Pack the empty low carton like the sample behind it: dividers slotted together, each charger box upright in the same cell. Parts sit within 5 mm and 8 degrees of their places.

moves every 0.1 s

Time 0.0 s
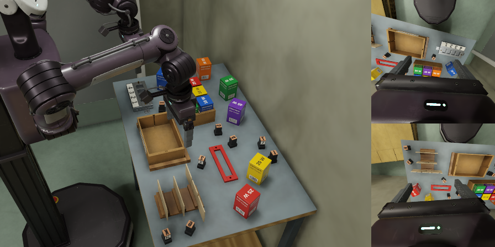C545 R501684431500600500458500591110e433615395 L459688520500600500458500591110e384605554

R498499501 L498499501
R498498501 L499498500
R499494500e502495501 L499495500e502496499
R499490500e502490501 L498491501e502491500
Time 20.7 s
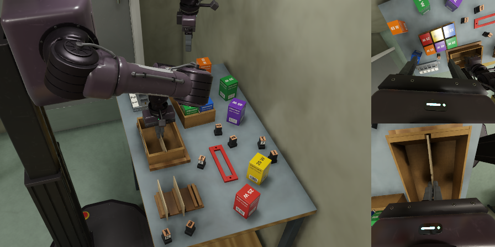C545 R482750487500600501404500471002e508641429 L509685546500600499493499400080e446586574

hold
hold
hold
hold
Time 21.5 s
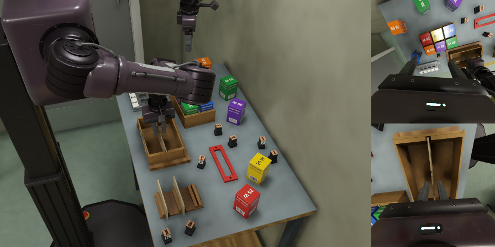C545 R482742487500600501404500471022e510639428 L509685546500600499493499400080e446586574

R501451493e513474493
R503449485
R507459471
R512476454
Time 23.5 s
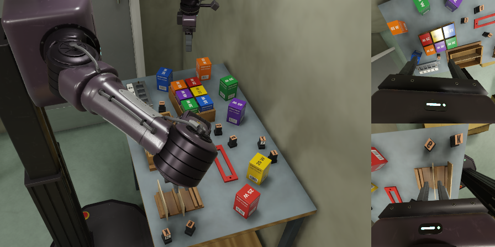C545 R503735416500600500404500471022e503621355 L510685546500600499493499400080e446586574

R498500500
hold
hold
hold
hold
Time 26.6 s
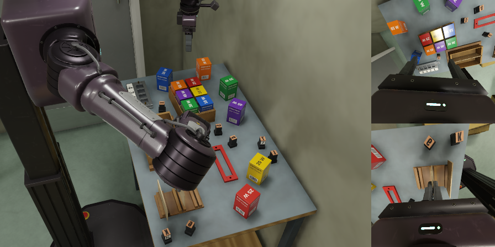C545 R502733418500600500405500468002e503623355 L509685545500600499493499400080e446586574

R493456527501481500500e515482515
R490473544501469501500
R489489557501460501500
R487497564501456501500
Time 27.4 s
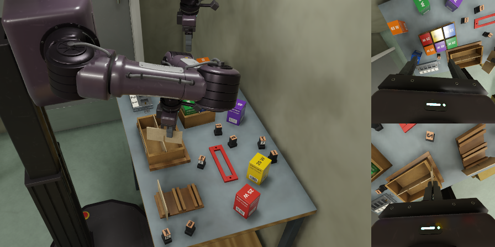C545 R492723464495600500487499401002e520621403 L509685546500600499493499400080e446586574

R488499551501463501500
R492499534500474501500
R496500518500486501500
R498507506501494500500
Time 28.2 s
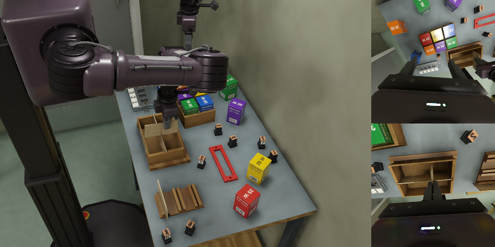C545 R489731481494600498529500404002e517625423 L509685546500600499493499400080e446586574

R499503499
hold
hold
hold
hold
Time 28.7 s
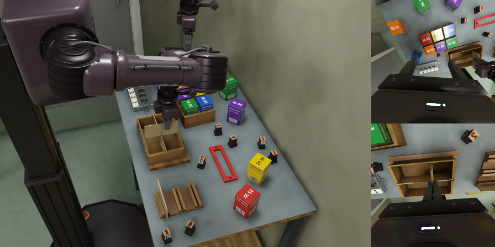C545 R489731481494600498529500404002e516625423 L509685546500600499493499400080e446586574

R499499498
hold
R500499498
hold
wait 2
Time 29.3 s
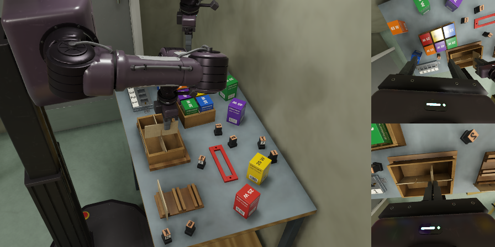C545 R489731481494600498529500404002e517625422 L509685546500600499493499400080e446586574

R500504499
R500508499
R499509498
R500508498
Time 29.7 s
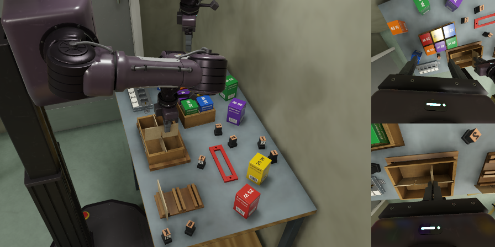C545 R489735480494600498529500404002e516627423 L509685546500600499493499400080e446586574

R501506499
R501504500
R500505500501500499500
R499507499501500497500
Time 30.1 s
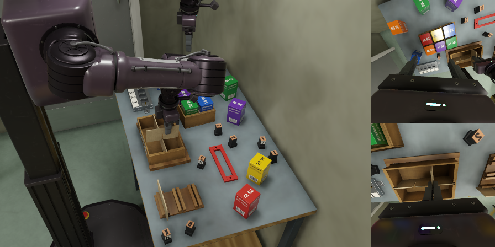C545 R489737481495600499529500404002e516628423 L509685546500600499493499400080e446586574

R498511498501499496500e497504506
R497514498501500497500e497505505
R498516498501500498500
R499517499501500498500
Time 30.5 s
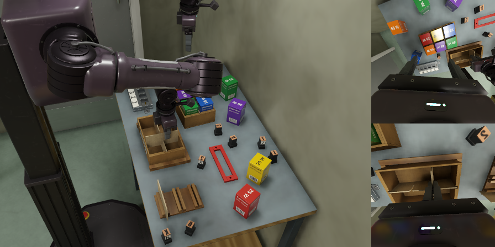C545 R489744481499600500529500404002e514631425 L509685546500600499493499400080e446586574

R499516499
R499514498
R499511499
R499507499
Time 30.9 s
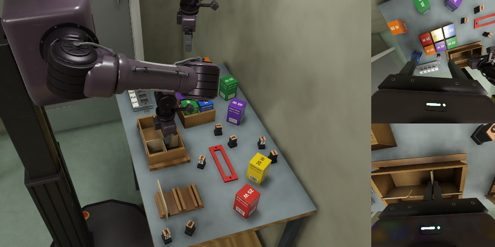C545 R489750481500600500529500404002e513635426 L509685546500600499493499400080e446586574

hold
R499500499
hold
hold
R499500499500500500520
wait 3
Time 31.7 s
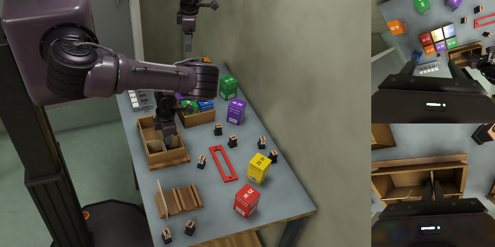C545 R489750481500600500529500404015e512635426 L509685546500600499493499400080e446586574

hold
hold
R500496499
R500489498
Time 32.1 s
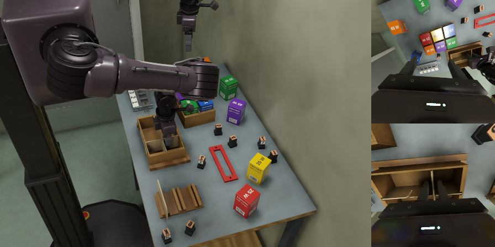C545 R489749481500600500529500404022e512635426 L509685546500600499493499400080e446586574

R499476498
R500460498
R499451494500496500500
R498451485500490500500e511465487
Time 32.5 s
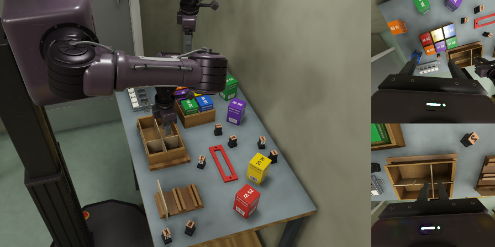C545 R489732479500600500534500406022e516626422 L509685546500600499493499400080e446586574

R498462471500479500500e511465478
R498478454499466500500
R497491442499458500500
R497497437500454501500
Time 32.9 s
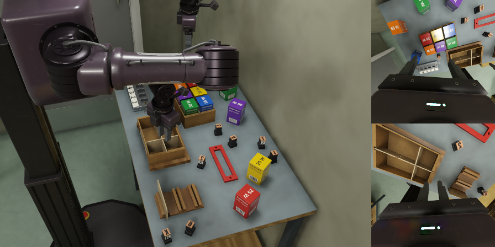C545 R488723458500600500577500436022e521613409 L509685546500600499493499400080e446586574

R496500436500452501500e501488446
R496500436500451500500e496491442
R495500439500453500500e490494438
R496500446500458500500e481505429
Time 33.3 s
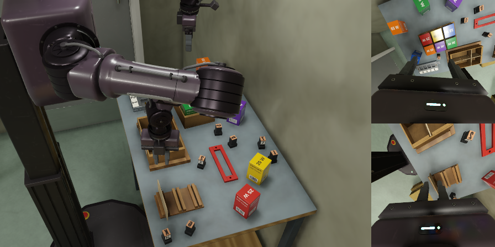C545 R487723431500600501600500502022e518608383 L509685546500600499493499400080e446586574

R497500458499468500500e477511439
R497501473499480500500e481509462
R499508488500490500500e489510481
R500521497e493522491
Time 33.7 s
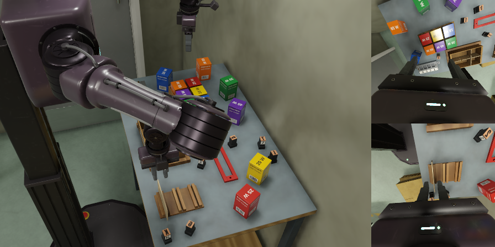C545 R486726421500600501596500529022e510612364 L509684545500600499493499400080e446586574

R499526500e493529495
R499522500e494524497
R499514499500500500500e496514497
R499506499e498506499
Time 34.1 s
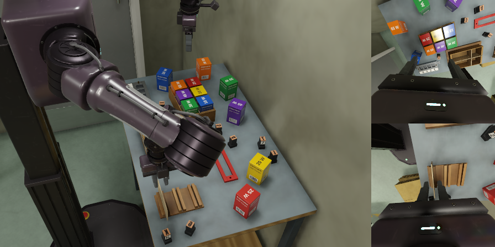C545 R486735421500600500596500529022e508622362 L509685546500600499493499400080e446586574

hold
hold
hold
hold
hold
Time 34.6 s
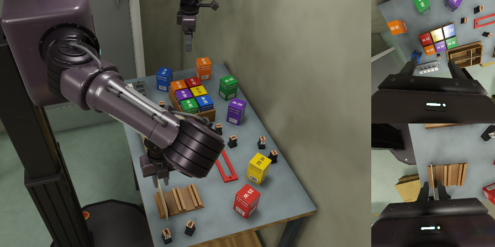C545 R487735421500600500596500529022e508623362 L509685546500600499493499400080e446586574

R498499501
hold
hold
hold
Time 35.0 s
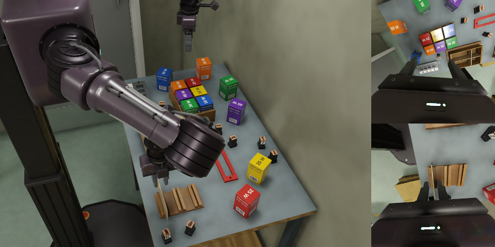C545 R486734422500600500596500528022e508623362 L509685546500600499493499400080e446586574

R498503500
R497507501e499508500
R498515501e496516500
R500522500500500499500e494520499
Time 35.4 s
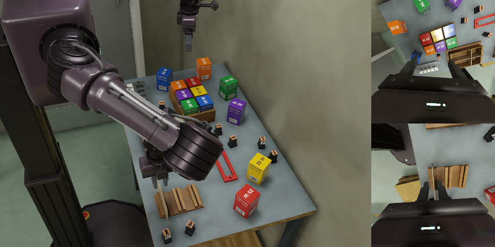C545 R486737422500600500596500529022e507627362 L509685546500600499493499400080e446586574

R499524499e493520500
R499524499e496516503
R499517499
R499509500500500500478
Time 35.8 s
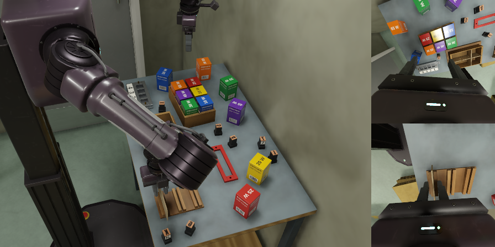C545 R486748422500600500596500529022e505634363 L509685545500600499493499400080e446586574

R499504500
R499502500
R499501499
hold
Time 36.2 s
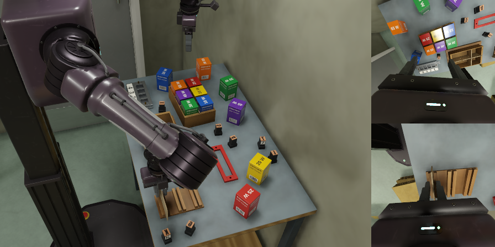C545 R486749422500600500596500529015e505634363 L509685546500600499493499400080e446586574

hold
hold
hold
hold
R499493500
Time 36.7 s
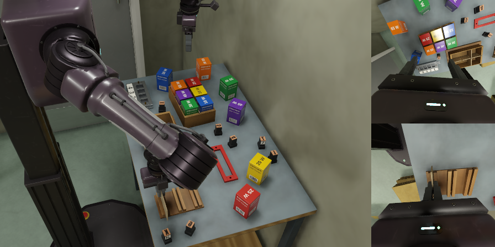C545 R486749422500600500596500529002e505634363 L509685546500600499493499400080e446586574

R499484500
R499468500
R499455503500502500500
R499452512500508500500
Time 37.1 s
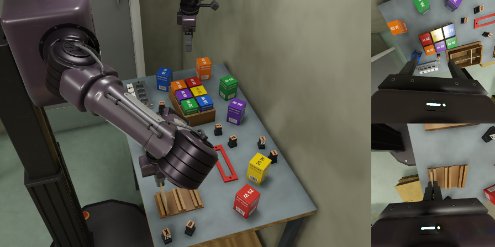C545 R486734423500600501597500526002e505628360 L509685545500600499493499400080e446586574

R499456523499514500500
R499471539498523500500
R499487553498532500500e530507566
R498495561498537500500e528500579
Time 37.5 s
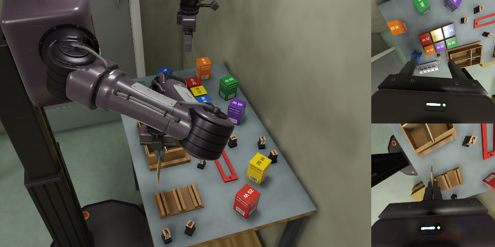C545 R485723442500600498599500487002e514628377 L510685545500600500493500400080e446586574

R498498563498538500500e520493579
R498499563499539500500e509493574
R497499562499539501500e501493566
R497499562500539501500e495497558
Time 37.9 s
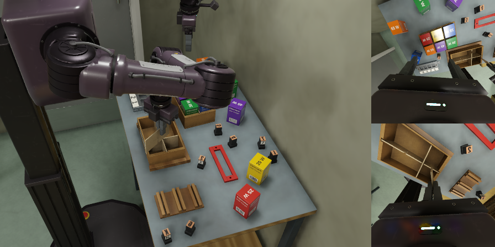C545 R485723470497600496575500433002e519625410 L509685546500600499493499400080e446586574

R498499561500538500500e490499553
R498499554500534501500e488500545
R498499547500529501500e487503536
R499499531500520500500
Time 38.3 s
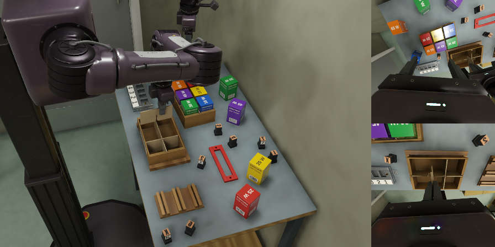C545 R484723494494600497535499406002e514626431 L509685546500600499493499400080e446586574

R499501515501510500500
R499508504501504500500
R499515499
R500518498
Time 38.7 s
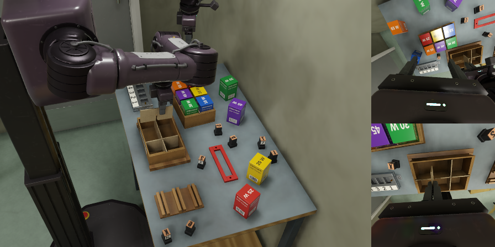C545 R484727496494600498529500404002e511629434 L509685546500600499493499400080e446586574

R500516499
R499510499
hold
hold
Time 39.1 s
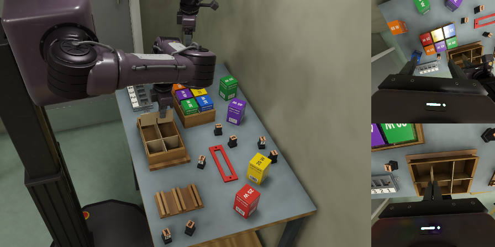C545 R484732496494600498529500404002e510631434 L509685546500600499493499400080e446586574

hold
hold
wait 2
R499499498
hold
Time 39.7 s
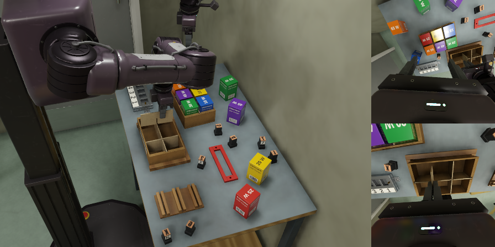C545 R484731496494600498529500404002e510631434 L509685546500600499493499400080e446586574

hold
hold
R500503499
R500507499
R499509499
